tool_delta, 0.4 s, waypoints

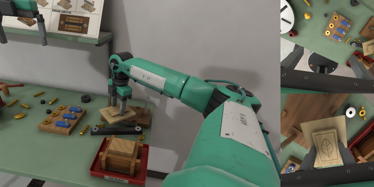R -60 384 523, -5 100 0, 63 3 -78, 53. L -377 129 509, 0 100 0, 99 0 17, 110. Camera 503, 5 50 86, 100 -10 0

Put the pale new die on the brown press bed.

R557490500497499549490 L500500500
